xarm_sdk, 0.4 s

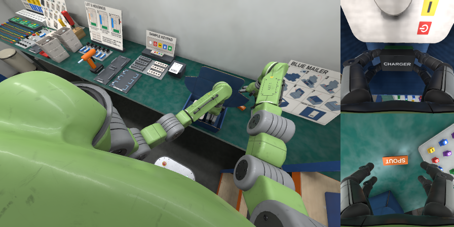R 706 -214 104, 12 -5 -99, -41 -91 0, 102, tips 19 -59 146, 18 59 147, -18 59 147, -18 -59 147. L 520 -62 39, 0 -14 -99, 100 -1 0, 64, tips 18 40 143, 18 -40 143, -18 -40 143, -18 41 143. Base. Camera 93 29 723, 41 22 -88, 46 -89 0
right.set_servo_cartesian([705.5, -214.3, 104.1, -179.9, -7.4, -24.1])
right.set_gripper_position(685)
right.move_thumb(18.8, -58.7, 146.2)
right.move_index(18.4, 59.0, 146.7)
right.move_middle(-18.4, 58.8, 146.8)
right.move_ring(-18.4, -58.8, 146.9)
left.set_servo_cartesian([519.6, -62.3, 39.3, -179.8, 8.1, 89.4])
left.set_gripper_position(434)
left.move_thumb(18.2, 40.3, 142.6)
left.move_index(18.4, -40.2, 143.3)
left.move_middle(-18.4, -39.6, 143.4)
left.move_ring(-18.4, 40.8, 143.2)
base.move(0.0, 0.0, 0.0)

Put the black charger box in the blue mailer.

right.set_servo_cartesian([710.1, -211.6, 102.2, -180.2, -7.9, -21.8])
right.set_gripper_position(686)
right.move_thumb(18.8, -58.8, 146.2)
right.move_index(18.4, 59.2, 146.7)
right.move_middle(-18.4, 59.1, 146.8)
right.move_ring(-18.4, -59.1, 146.8)
left.set_servo_cartesian([518.6, -62.0, 40.0, -179.9, 8.1, 89.4])
left.set_gripper_position(336)
left.move_thumb(18.3, 26.4, 140.1)
left.move_index(18.4, -19.9, 139.9)
left.move_middle(-18.4, -20.7, 139.5)
left.move_ring(-18.4, 20.7, 140.0)
base.move(-0.2, 0.0, 0.0)
